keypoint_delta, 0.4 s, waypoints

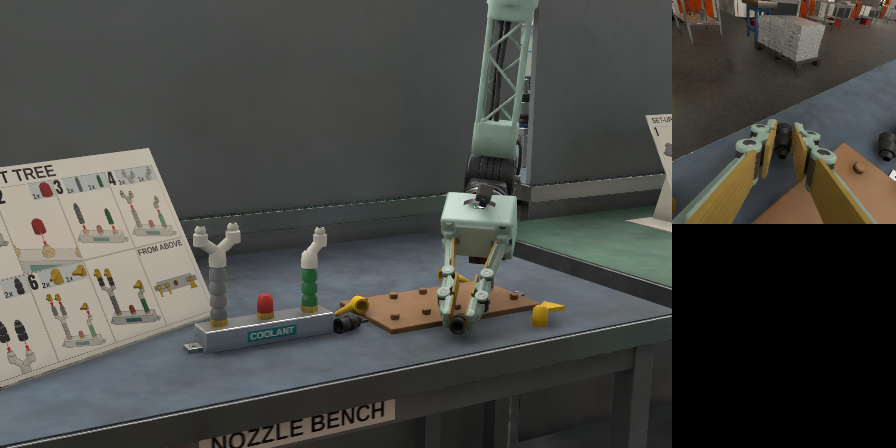R 194 425 1369, -25 49 -83, -96 -1 29, 23. Base. Camera 1263, 0 21 98, 100 -1 0

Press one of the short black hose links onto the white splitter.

R420384463500566558543561537 B500500500
